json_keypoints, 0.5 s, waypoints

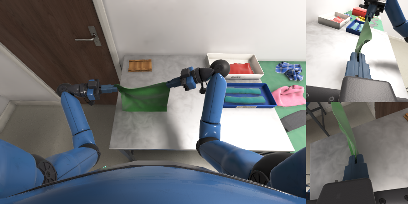R 499 -81 224, 10 82 -57, 98 -16 -6, 2. L 494 190 199, 14 -98 -10, -99 -15 6, 2. Base. Head 0 60. Camera 96 0 756, 50 0 -87, 0 -100 0
{"right": {"points": [486.9, -178.9, 292.7, 488.0, -79.1, 225.2, 509.6, -82.7, 223.8]}, "left": {"points": [476.9, 308.0, 210.7, 483.1, 188.2, 199.2, 504.7, 191.4, 197.9]}, "base": [0.0, 0.0, 0.000], "head": [-0.001, 1.050]}

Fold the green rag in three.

{"right": {"points": [542.5, -181.9, 260.4, 535.6, -80.6, 195.6, 554.9, -83.8, 191.6]}, "left": {"points": [521.7, 308.4, 179.7, 527.4, 188.6, 169.3, 546.8, 191.6, 165.2]}, "base": [0.0, -0.2, 0.000]}
